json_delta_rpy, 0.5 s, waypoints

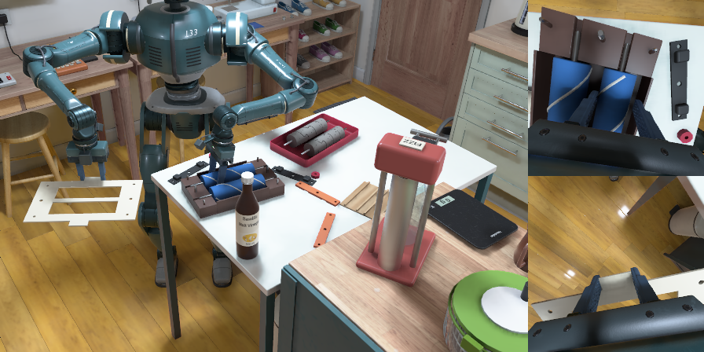R 546 -210 109, 1 0 -100, -5 100 0, 49. L 442 153 52, 7 -15 -99, -90 -45 0, 58. Base. Camera 1941 279 1099, -82 2 -57, 1 100 2

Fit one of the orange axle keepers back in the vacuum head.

{"right": {"position": {"x": 0.1, "y": 0.0, "z": 0.4}, "rotation": {"roll": 0.0, "pitch": -0.3, "yaw": 0.0}, "grip": 0.36}, "left": {"position": {"x": -0.2, "y": -0.3, "z": 45.9}}, "base": {"forward": 0.0, "left": 0.2, "turn_left": 0.0}}
